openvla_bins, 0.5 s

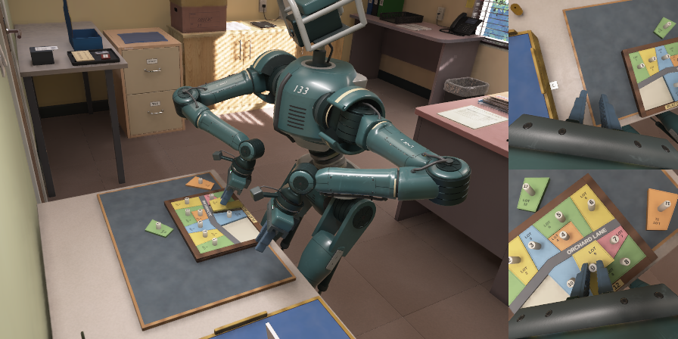R -97 96 1428, -43 75 50, 0 -55 83, 14. L 17 182 1091, -46 77 43, 2 -48 88, 24. Base. Camera 838, 4 -88 -48

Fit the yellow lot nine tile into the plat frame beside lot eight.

128 129 128 128 129 128 15 128 128 128 128 128 128 55 128 128 128
